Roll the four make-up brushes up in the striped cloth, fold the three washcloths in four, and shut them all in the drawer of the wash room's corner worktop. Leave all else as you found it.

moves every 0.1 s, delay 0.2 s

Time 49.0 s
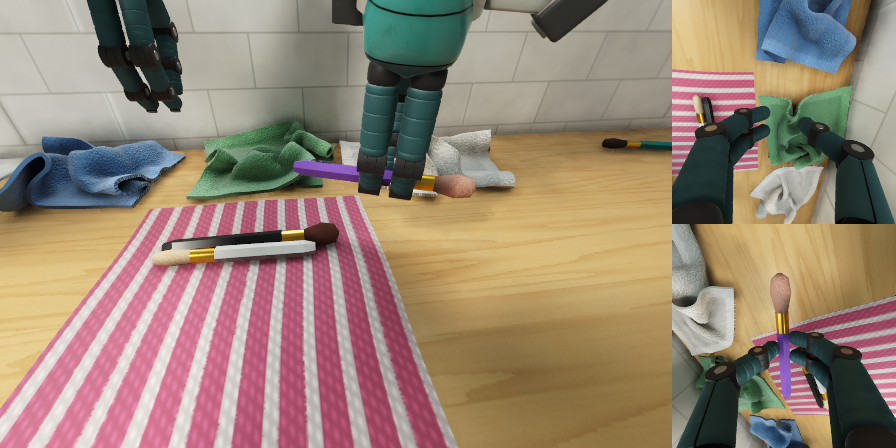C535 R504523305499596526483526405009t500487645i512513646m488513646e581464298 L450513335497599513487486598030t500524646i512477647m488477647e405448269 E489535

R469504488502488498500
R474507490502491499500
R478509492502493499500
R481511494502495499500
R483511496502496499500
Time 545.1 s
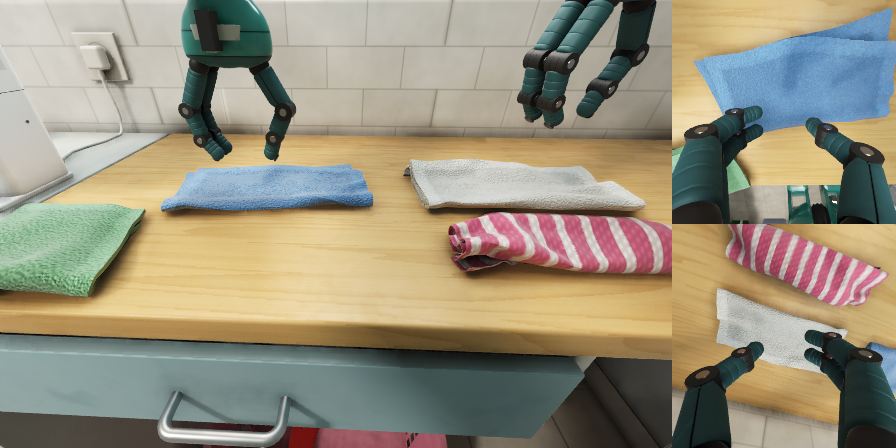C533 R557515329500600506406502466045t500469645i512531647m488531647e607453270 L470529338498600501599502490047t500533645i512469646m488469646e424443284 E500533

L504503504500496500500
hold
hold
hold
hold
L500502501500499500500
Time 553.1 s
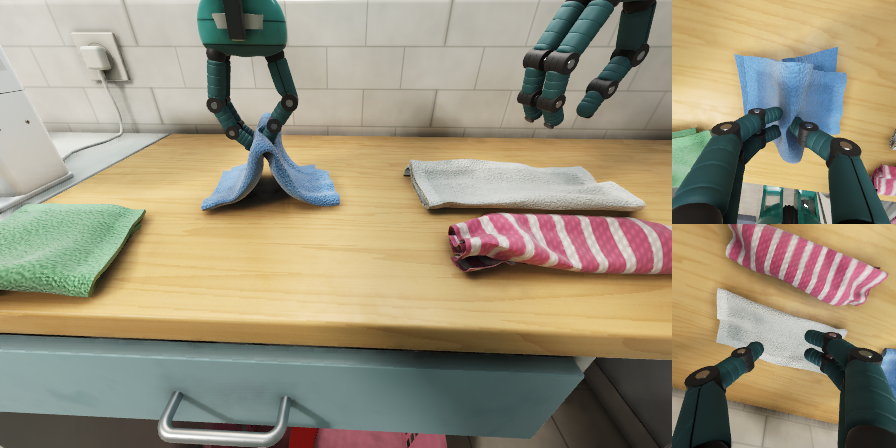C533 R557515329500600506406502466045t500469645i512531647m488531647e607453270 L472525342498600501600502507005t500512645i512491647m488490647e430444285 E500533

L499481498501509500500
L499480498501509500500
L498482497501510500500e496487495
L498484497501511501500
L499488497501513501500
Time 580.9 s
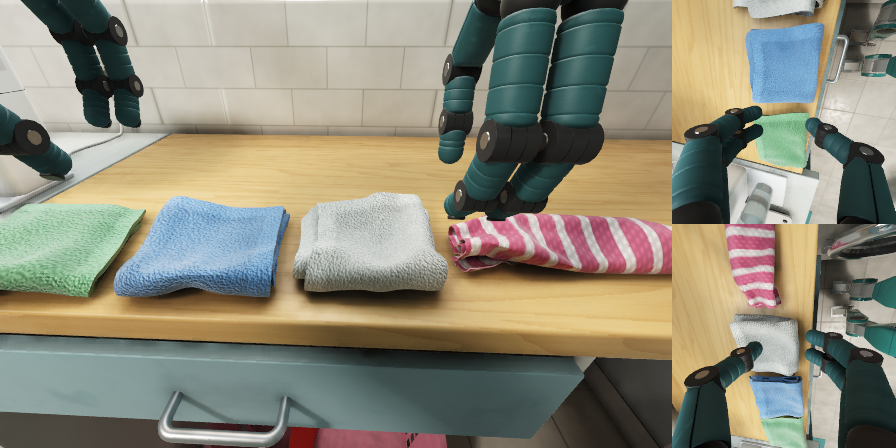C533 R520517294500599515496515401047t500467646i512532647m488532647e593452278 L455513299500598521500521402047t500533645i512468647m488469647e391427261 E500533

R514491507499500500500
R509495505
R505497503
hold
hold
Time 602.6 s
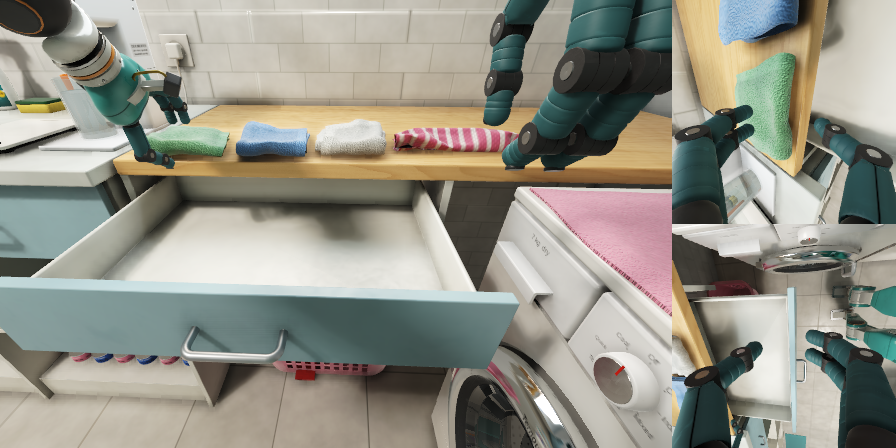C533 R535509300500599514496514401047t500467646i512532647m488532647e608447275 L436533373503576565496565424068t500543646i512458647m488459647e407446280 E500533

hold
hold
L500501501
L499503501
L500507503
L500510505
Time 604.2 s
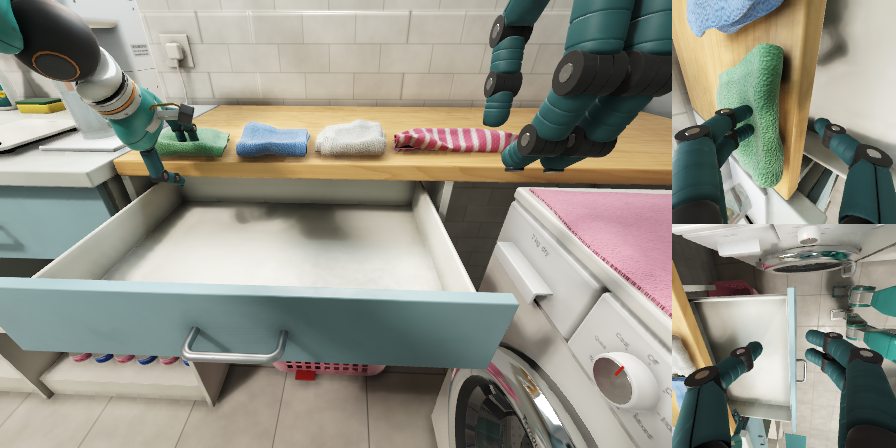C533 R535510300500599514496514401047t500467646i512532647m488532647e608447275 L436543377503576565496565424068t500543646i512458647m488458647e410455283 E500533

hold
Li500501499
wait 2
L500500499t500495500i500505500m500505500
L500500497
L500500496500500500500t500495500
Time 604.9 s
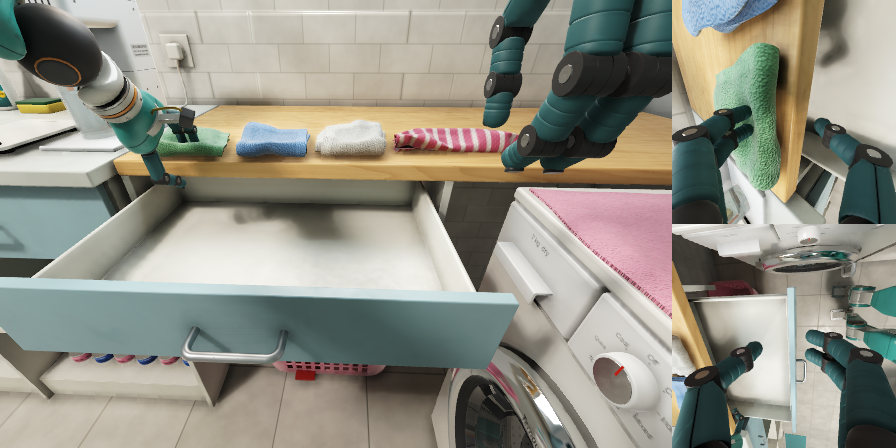C533 R535510300500599514496514401047t500467646i512532647m488532647e608447275 L436544377503576565496565424069t500543646i512457646m488458646e410456283 E500533

L500499495t500495500i500505500m500505500
L499499495t500495500i500505500m500505500
L499498496t500495500i500505500m500505500
L500498496t500495500i500505500m500505500
L500498497t500495500i500505500m500505500
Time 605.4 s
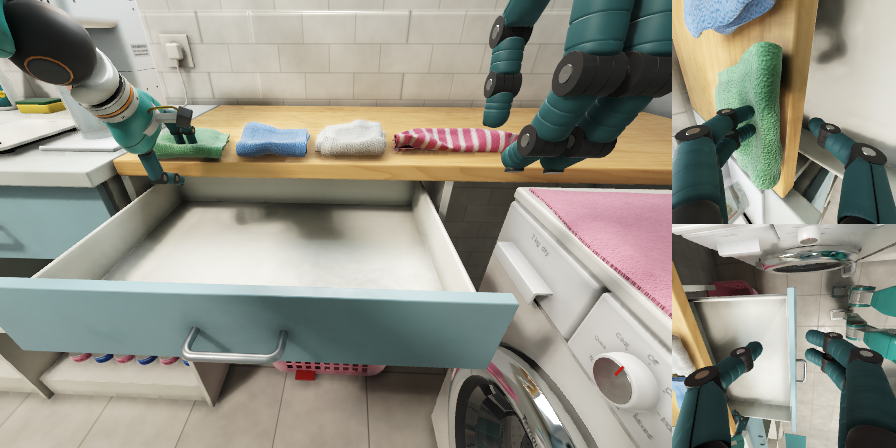C533 R535510300500599514496514401047t500467646i512532647m488532647e608447275 L436543375503575566496566425058t500536646i512460646m488461647e409455282 E500533

L500499497t500495500i500505500m500505500
L500498497t500495500i500505500m500505500
L500498497t500495500i500505500m500505500
L500498497501500500500t500494500i500505500m500505500
L500499497t500495500i500505500m500506500
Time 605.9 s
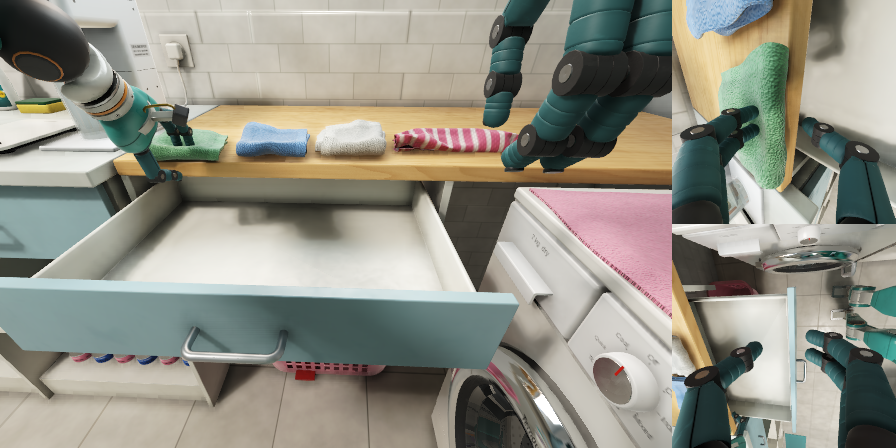C533 R535510300500599514496514401047t500467646i512532647m488532647e608447275 L436542373503576565496566425046t500528646i512465647m488465647e407454281 E500533

L499499497t500494500i500505500m500506500
L500498498t500495500i500505500m500506500
L500498498t500495500i500505500m500506500
L500498497t500495500i500505500m500506500
L499498497501500500500t500495500i500506500m500507500
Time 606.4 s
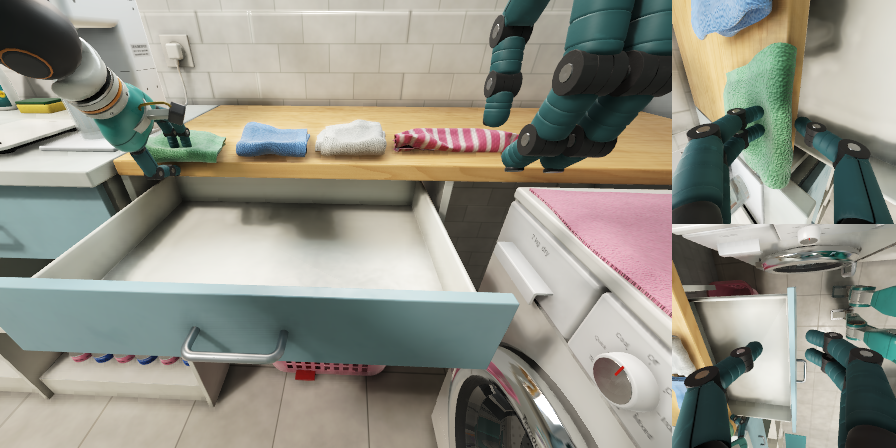C533 R535510300500599514496514401047t500467646i512532647m488532647e608447275 L436541372503575566496566425032t500520646i512471647m488471647e405453280 E500533

L500498497t500495500i500506500m500507499
L500499497t500495500i500506500m500507499
L500498499501500500500t500495500i500506500m500507499
Lt500495500i500506500m500506500
L500500500t500494500i500507500m500506500
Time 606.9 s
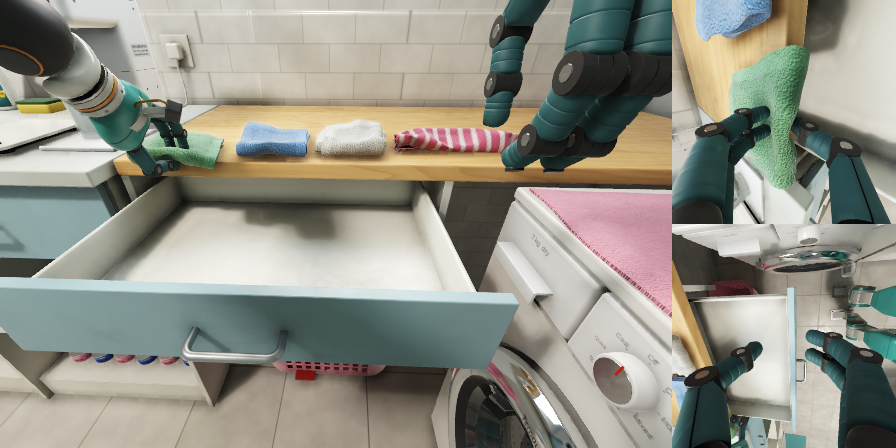C533 R535510300500599514496514401047t500467646i512532647m488532647e608447275 L435540370503574567496567426018t500513646i512477647m488478647e403452279 E500533

L500499500t500494499i500507499m500507499
Lt500493499i500508499m500508499
Lt500498499i500509499m500508499
Li500506499m500503499
Lt500492497i500508497m500508497
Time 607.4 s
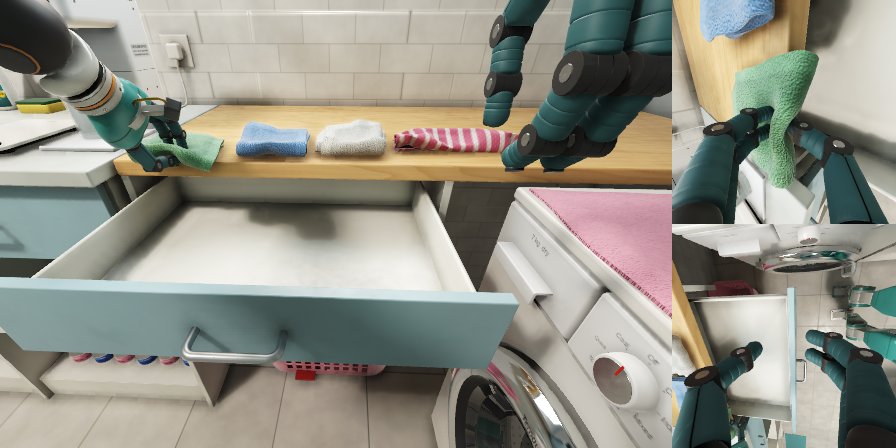C533 R535510300500599514496514401047t500467646i512532647m488532647e608447275 L435539370503574568496568426009t500508647i512482648m488482648e403452278 E500533

Lt500486494i500511495m500511495
Lt500482492i500514494m500514494
Lt500484492
Lm500514495
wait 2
L500500500
L500499500
L500495499
L500492498499500500500
L501489498498500500500
L502487499498500500500
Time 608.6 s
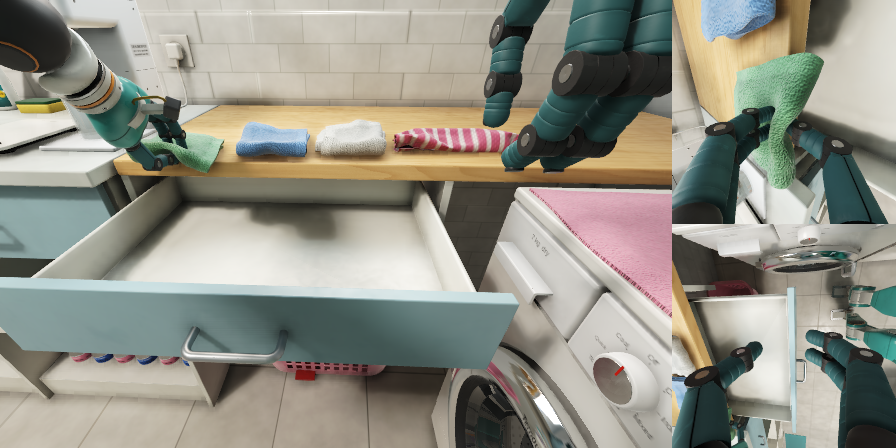C533 R535510300500599514496514401047t500467646i512532647m488532647e608447275 L436538370503574568496568426006t500506646i512484648m488483648e403452278 E500533

L502486498498500500500
L501486498497500500500e504484498
L501485498497500500500e505483498
L502484498497500500500
L502484497496500500500
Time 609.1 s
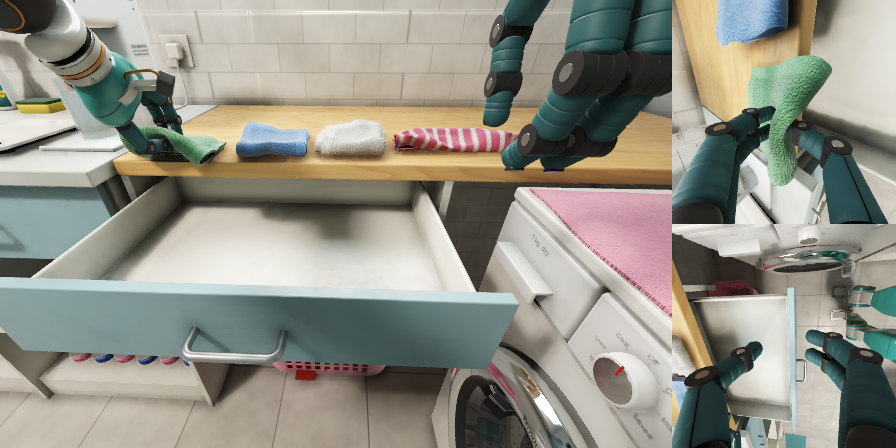C533 R535509300500599514496514401047t500467646i512532647m488532647e608447275 L436532369503576564496564424006t500507646i512484648m488483648e404445277 E500533

L501483497496500500500
L501482497496500500500
L502483496495500501500
L502485495496500501500
L502488493496500500500
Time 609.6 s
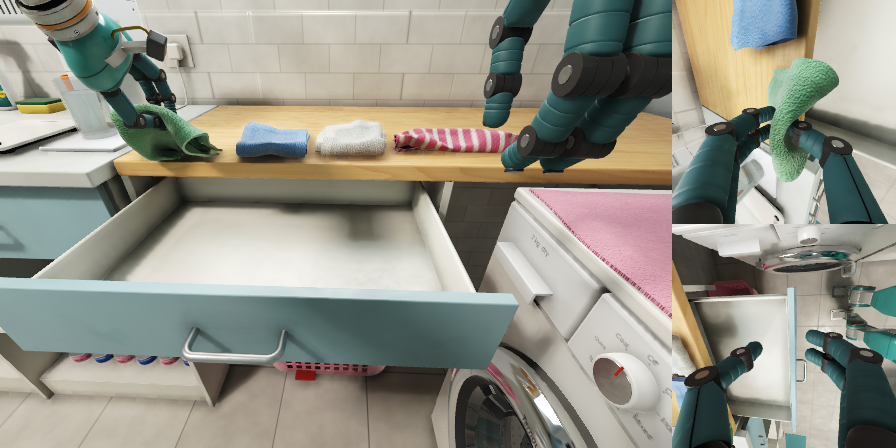C533 R535510300500599514496514401047t500467646i512532647m488532647e608447275 L437523367503581559496559419006t500507646i512484648m488484647e405438276 E500533

L502490491496500500500
L502494490497500500500
L502498491498500500500
L501502492498500500500
L501507493498500500500
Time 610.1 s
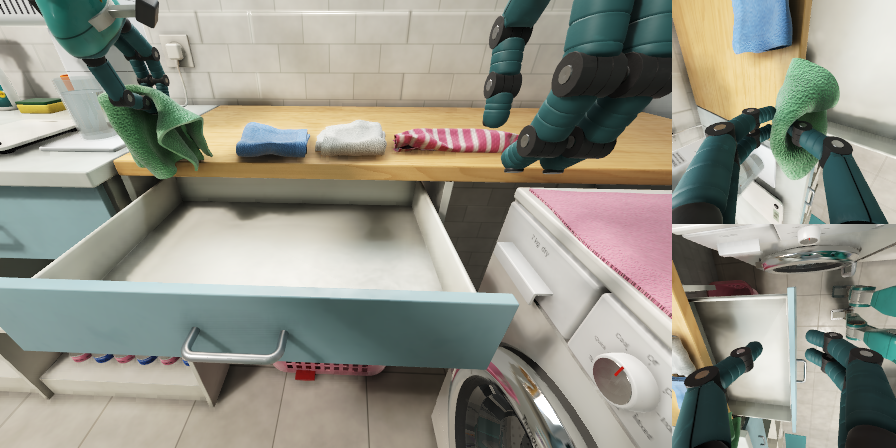C533 R535510300500599514496514401047t500467646i512532647m488532647e608447275 L438516363503585553496553415006t500507646i512484647m488484647e404434273 E500533

L501511495
L501514497
L501515498
L501517499
L501518500e505506506
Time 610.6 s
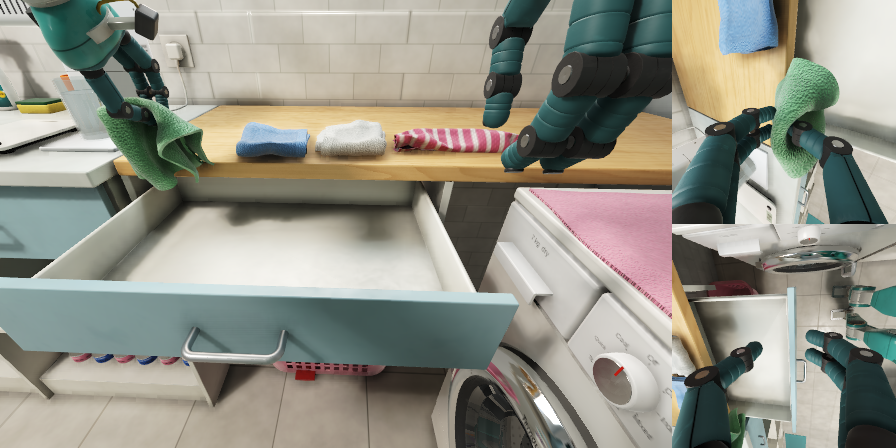C533 R535510300500599514496514401047t500467646i512532647m488532647e608447275 L438521360503586551496551414006t500507646i512484647m488484647e403435273 E500533

L501518502
L501518503
L500519504
L500519504
L501517503
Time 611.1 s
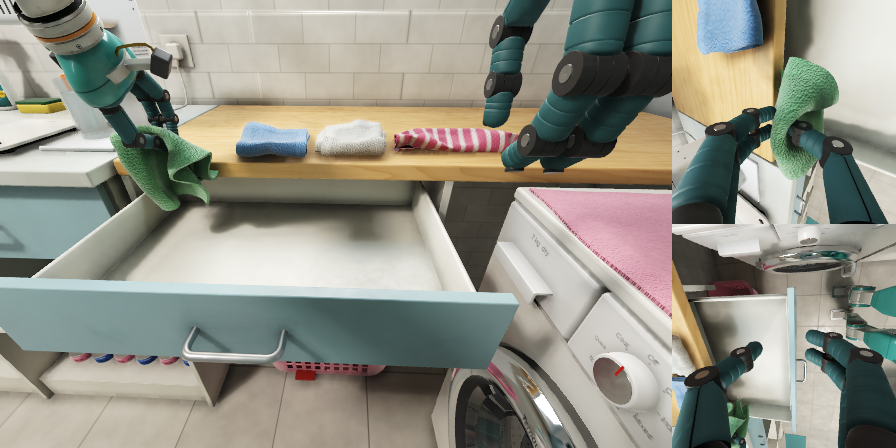C533 R535510300500599514496514401047t500467646i512532647m488532647e608447275 L439530360503586551496551414006t500507646i512484647m488484647e405439277 E500533

L500513503
L500508502
L501504501
L500502500
hold
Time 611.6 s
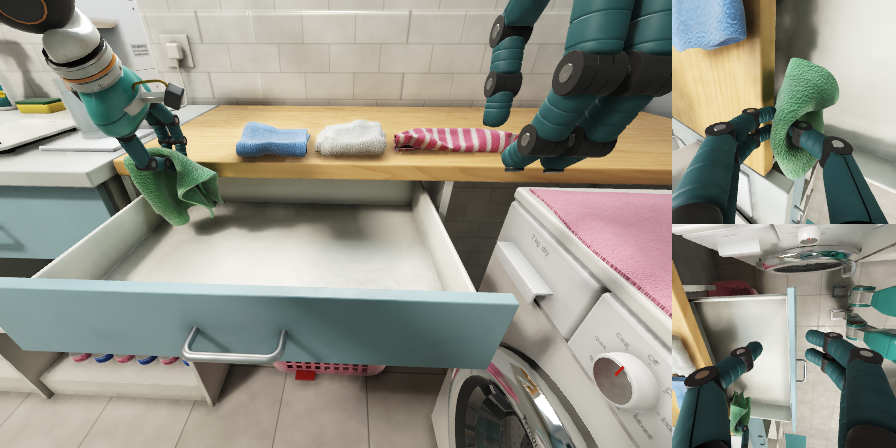C533 R535510300500599514496514401047t500467646i512532647m488532647e608447275 L439538362503586551496551414006t500507646i512484647m488484647e407444279 E500533

hold
hold
hold
hold
hold
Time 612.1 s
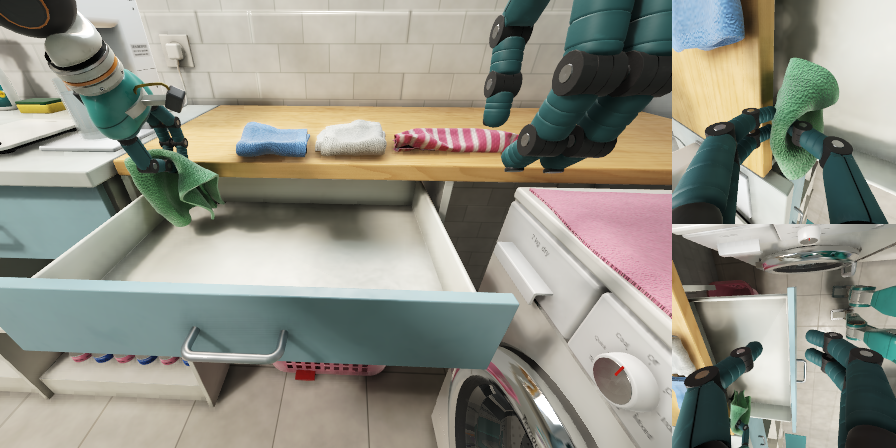C533 R535510300500599514496514401047t500467646i512532647m488532647e608447275 L439539362503586551496551414006t500507646i512484647m488484647e407445279 E500533

hold
hold
hold
hold
hold
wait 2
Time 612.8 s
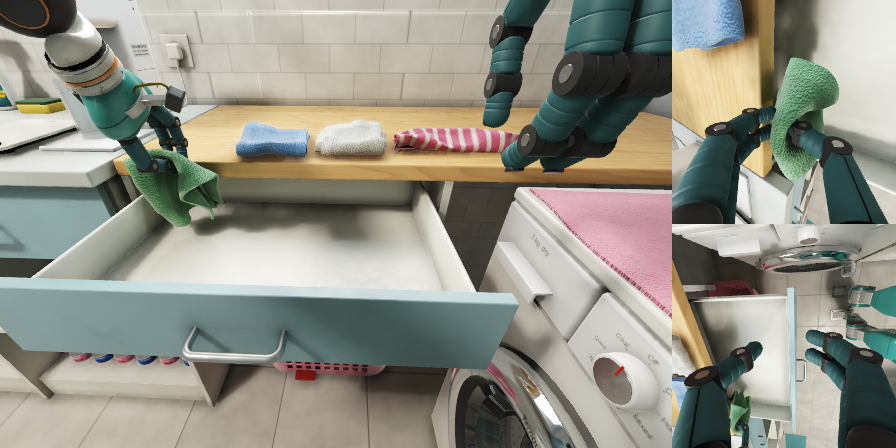C533 R535510300500599514496514401047t500467646i512532647m488532647e608447275 L439539362503586551496551414006t500507646i512484647m488484647e407445279 E500533

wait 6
L500500499
L500500497499500500500
L500499494498500500500
L500499492497500500500
L499500489496500500500
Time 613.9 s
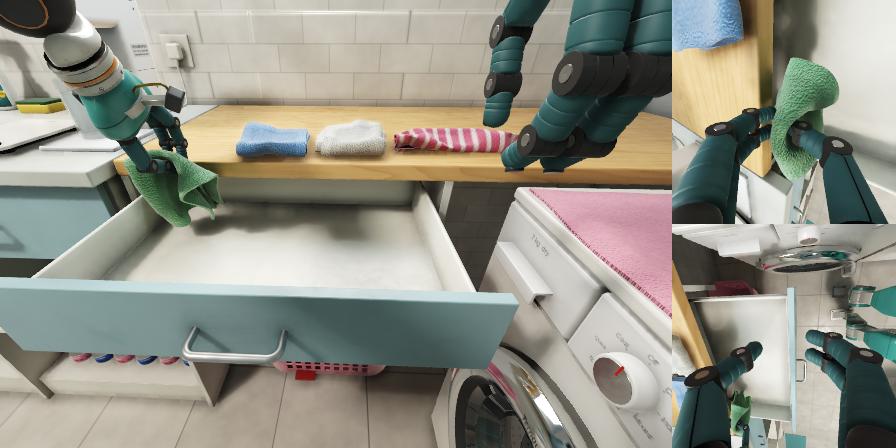C533 R535510300500599514496514401047t500467646i512532647m488532647e608447275 L439539361503586551496551414006t500507646i512484647m488484647e407444279 E500533

L499501486496500500500
L499501484495500500500
L498501484494500501500
L499501483494500501500
L499502483495500500500e498494497
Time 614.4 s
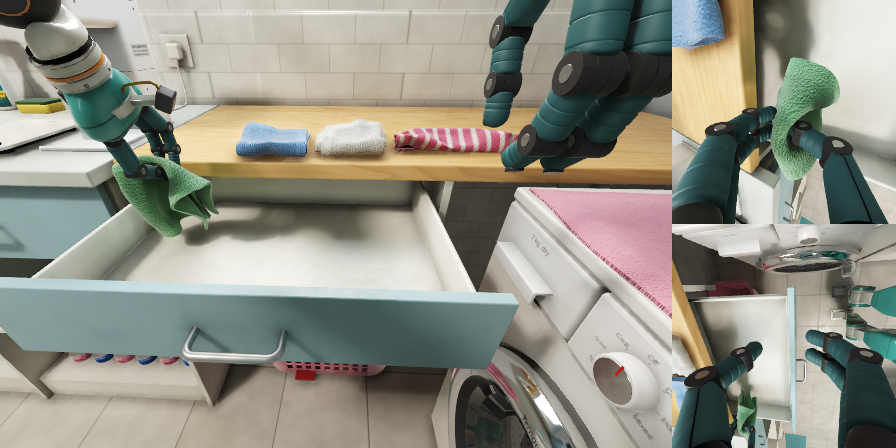C533 R535510300500599514496514401047t500467646i512532647m488532647e608447275 L438539354503590544496545411006t500507646i512484647m488484647e405442277 E500533

L499502483495500500500
L499502484494500500500
L499503484494500500500
L499504484494500500500
L499504483494500500500
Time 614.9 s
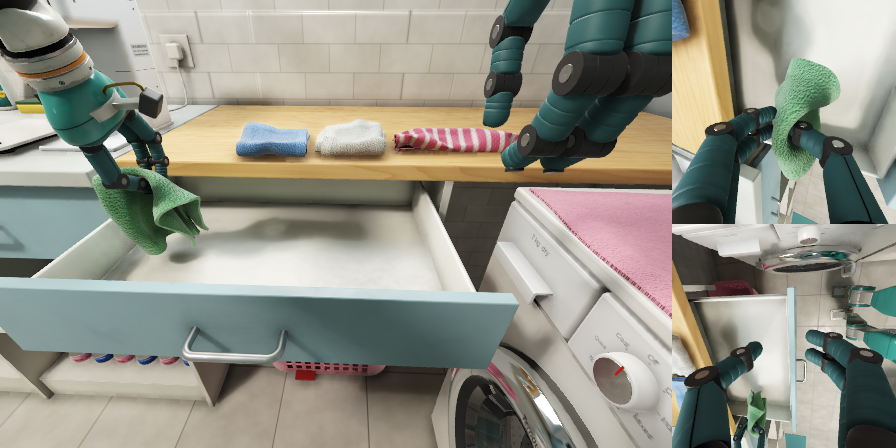C533 R535510300500599514496514401047t500467646i512532647m488532647e608447275 L438540345502594535496535406006t500507646i512485647m488484647e403440275 E500533

L499506482494500501500
L499509481495500501500
L499512482495500500500
L499514486494500500500
L500514491494500500500
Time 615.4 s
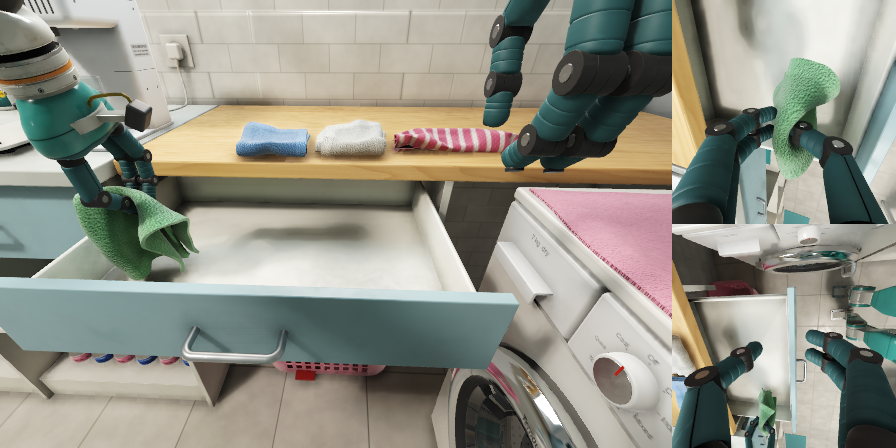C533 R535510300500599514496514401047t500467646i512532647m488532647e608447275 L437543335501597525495525403006t500507646i512485647m488485647e401440274 E500533

L501513497496500500500
L501512502497500500500
L501511507498500500500
L501512508497500500500
L501511509
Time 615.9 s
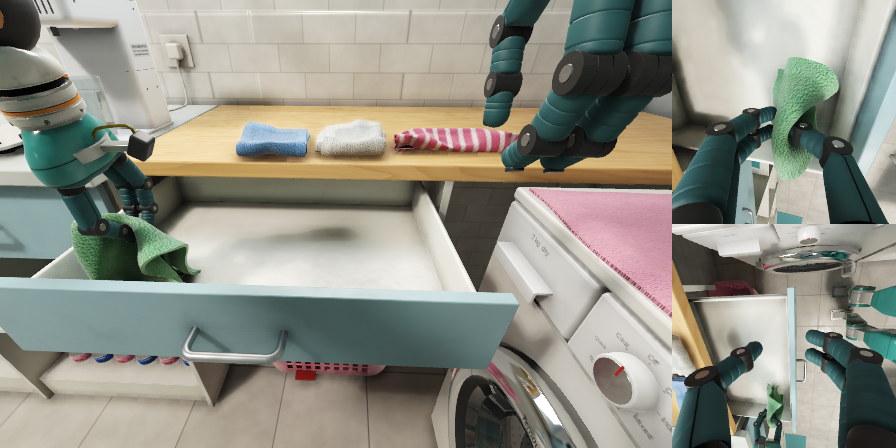C533 R535510300500599514496514401047t500467646i512532647m488532647e608447275 L437550331501599517495517402006t500508646i512485647m488485647e402444276 E500533

L501511510498500500500
L502510510498500500500
L502510509498500501500i500512496
L501509509
L502508510499500500500
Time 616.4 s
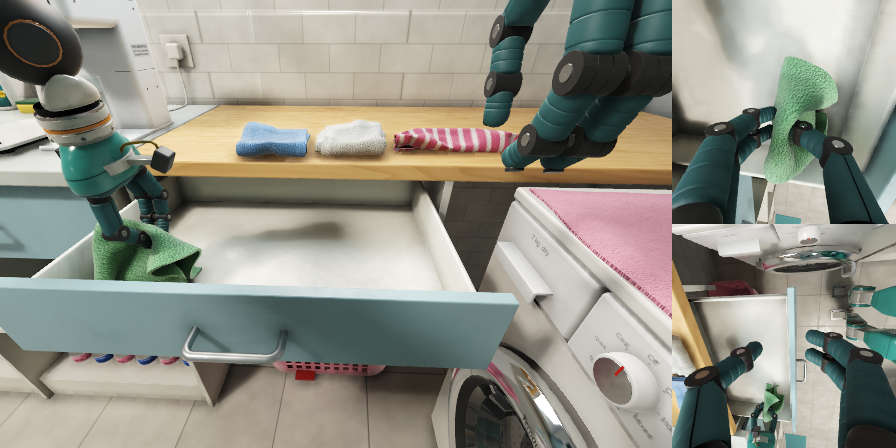C533 R535510300500599514496514401047t500467646i512532647m488532647e608447275 L438557336501599512495512401006t500508646i512485647m488485647e406452280 E500533

L502508511
L502508511499500500500
L502507511
L503507510499500500500
L502506510
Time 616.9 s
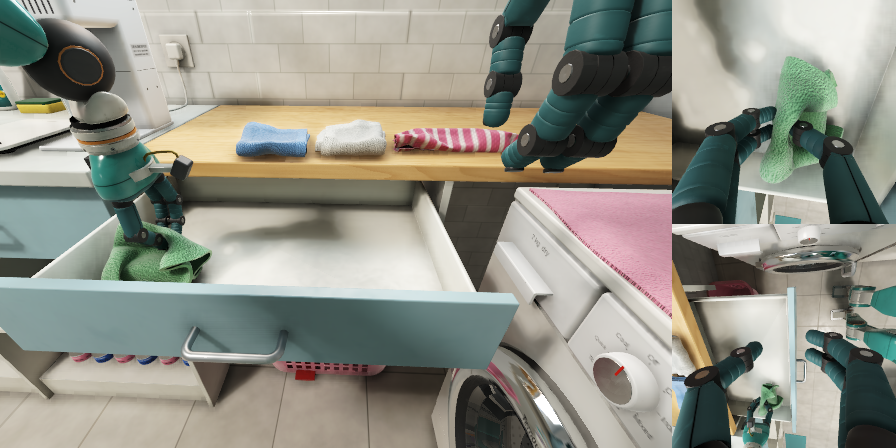C533 R535510300500599514496514401047t500467646i512532647m488532647e608447275 L439561342500600510495510401006t500508646i512485647m488485647e410458283 E500533

L502505511499500500500
L502505511
L501505510499500500500
L502504510
L502504510499500500500
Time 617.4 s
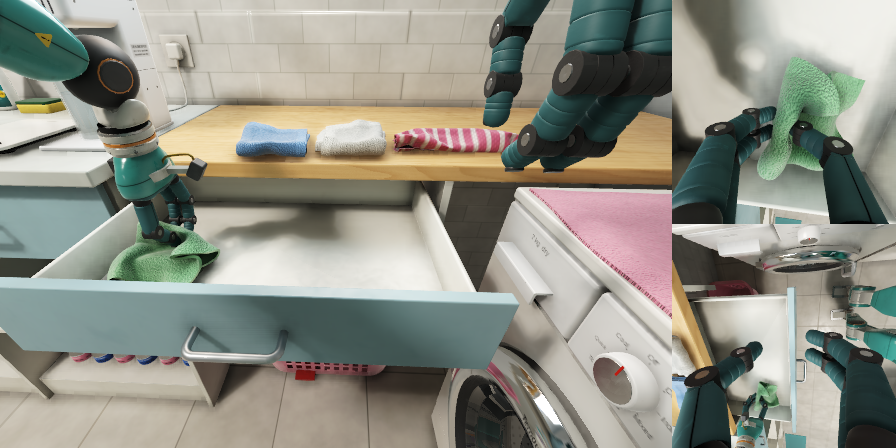C533 R535510300500599514496514401047t500467646i512532647m488532647e608447275 L440564347501600508495508400006t500508646i512485647m488485647e415465286 E500533

L502505510
L501504510
L501503509499500501500
L502502509
L502502508
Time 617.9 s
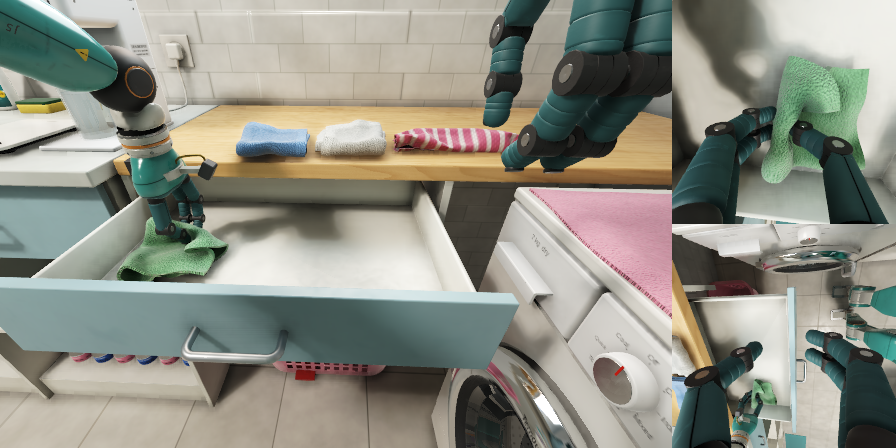C533 R535510300500599514496514401047t500467646i512532647m488532647e608447275 L441567353501600507495507400006t500508646i512485647m488485647e421471287 E500533

L500502505
L500501503499500500500
L500501502
hold
hold
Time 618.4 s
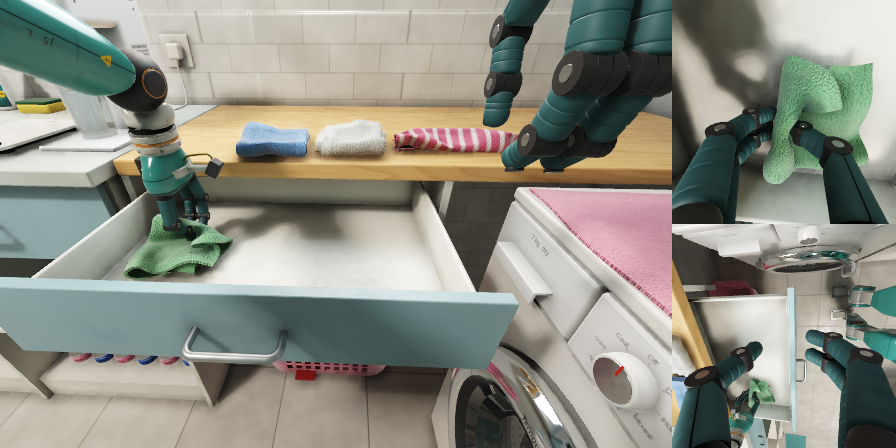C533 R535510300500599514496514401047t500467646i512532647m488532647e608447275 L442568356500600505495505400006t500508646i512485647m488485647e427476288 E500533

L500500501
hold
hold
hold
hold
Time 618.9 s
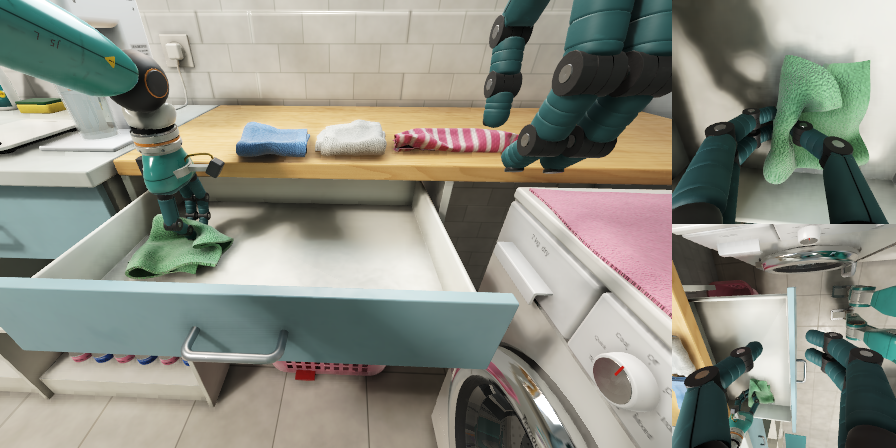C533 R535510300500599514496514401047t500467646i512532647m488532647e608447275 L442568357500600505495505400006t500508646i512485647m488485647e427477288 E500533

L500500500503500500500t500485493i500511496m500511496
L500500500505500500500t500497496i500504498m500504498
L500499501506500500500t500512498i500494499m500494499
L500499502506500499500t500519499i500489500m500489500
L500498503508500499500t500519500i500488500m500488500e492487499
L501498504509500500500t500516500i500493500m500492500
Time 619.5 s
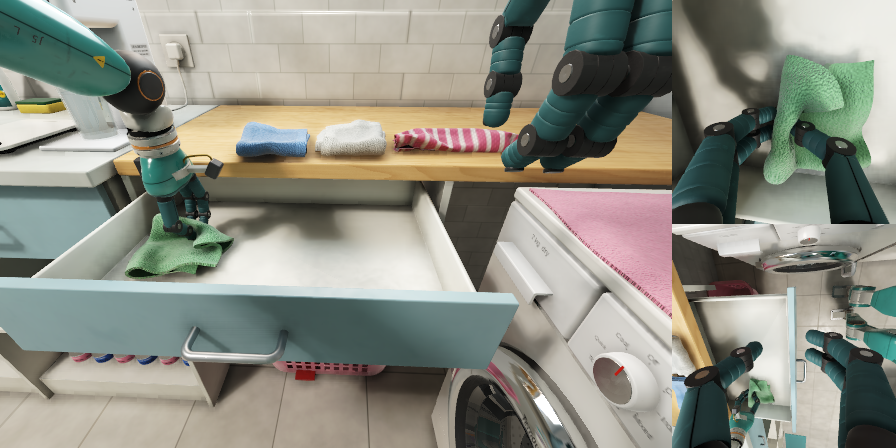C533 R535510300500599514496514401047t500467646i512532647m488532647e608447275 L442568357500599511495511401010t500511645i512484646m488484646e424473288 E500533

L501497504510500500500t500510500m500497500
L501499504510500499500t500506500
L501497504511500499500t500497500i500503500m500503500
L502496504511500499500t500489499i500506499m500507499
L502496505511500499500t500484497i500510498m500510498e497490499
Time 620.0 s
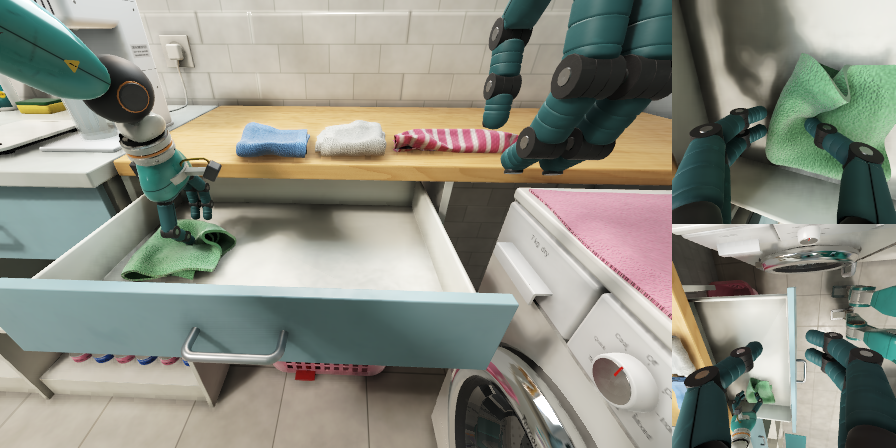C533 R535510300500599514496514401047t500467646i512532647m488532647e608447275 L442567359501596528495528404042t500532645i512473646m488473647e419467287 E500533

L501496505511500500500t500501500i500501500m500501500e495494499
L501497504510500500500t500505502i500495501m500495501e495496499
L501497503509500499500t500506502e496498499
L502497503507500499500
L501497502506500500500
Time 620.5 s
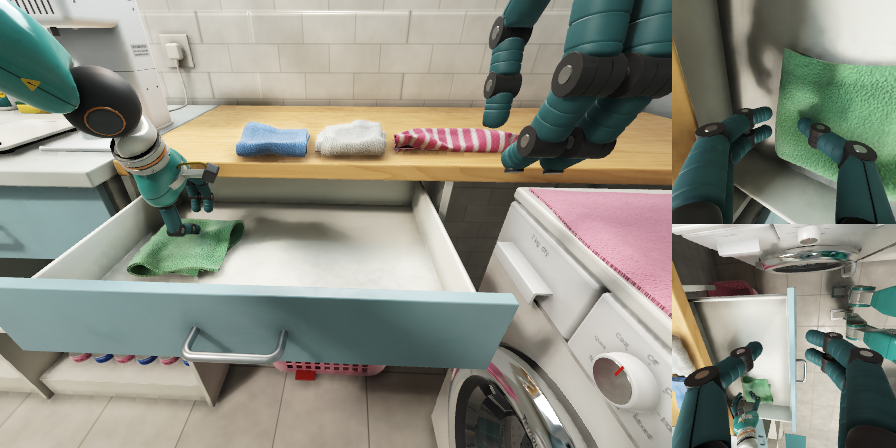C533 R535510300500599514496514401047t500467646i512532647m488532647e608447275 L443565362502588547495547412031t500526645i512478646m488478646e417462286 E500533

L501500501505500500500
L501499502
L501500502501500500500
L501499502501500500500
L500500500
